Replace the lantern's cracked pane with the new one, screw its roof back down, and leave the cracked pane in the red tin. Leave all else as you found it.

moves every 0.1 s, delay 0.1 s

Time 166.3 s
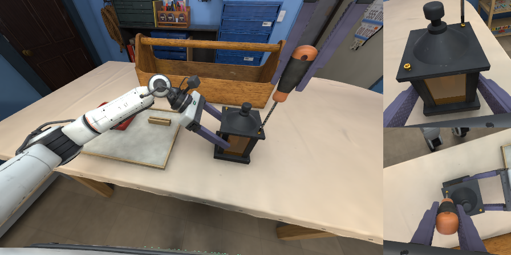C546 R547532310500600500414500550032e603490266 L532585324580557484480500402102e416566297

R499500500500446500500e499499500
R500500500500466500500
R500500500500488500500
hold
hold
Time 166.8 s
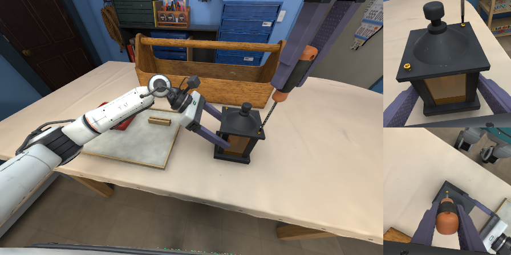C546 R547532310500600500402500479032e603490266 L532585324580557484480500402102e416566297

R500504500500500500500
R500507500500503500500
R500505500500519500500
R500504500500537500500e499492492
R501504500500546500500e498490490
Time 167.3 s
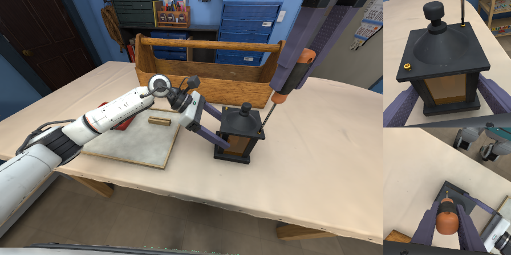C546 R547533310500600500400500498032e603489265 L532585324580557484480500402102e416566297

R501504500500548500500e498491491
R500504500499548500500e497491492
R500504500499548500500e497490492
R500504500500548500500e497490491
R500504500500548501500e497491490
